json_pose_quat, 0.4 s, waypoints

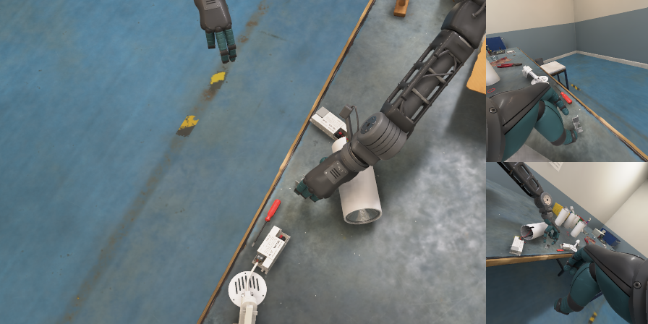R 422 -27 167, 14 11 -98, 78 60 18, 59, tips 15 10 124, 24 83 125, 7 84 125, -10 40 66. L 602 245 34, -13 -40 -91, -94 34 -1, 22, tips 15 -21 125, 15 -72 125, 6 -44 75, -10 -40 66. Base. Camera 1242 498 1352, -42 -27 -87, -42 90 -8
{"right": {"position": [0.422, -0.027, 0.167], "rotation": [0.040, 0.442, 0.892, 0.081], "gripper": 0.059, "thumb": [0.015, 0.010, 0.124], "index": [0.024, 0.083, 0.125], "middle": [0.007, 0.084, 0.125], "ring": [-0.010, 0.040, 0.066]}, "left": {"position": [0.602, 0.245, 0.034], "rotation": [0.174, 0.558, -0.801, 0.129], "gripper": 0.022, "thumb": [0.015, -0.021, 0.125], "index": [0.015, -0.072, 0.125], "middle": [0.006, -0.044, 0.075], "ring": [-0.010, -0.040, 0.066]}, "base": [0.000, 0.000, 0.000]}

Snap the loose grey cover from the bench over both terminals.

{"right": {"thumb": [0.015, 0.009, 0.124], "index": [0.024, 0.084, 0.125]}, "left": {"position": [0.598, 0.235, 0.017], "rotation": [0.173, 0.562, -0.798, 0.130]}}
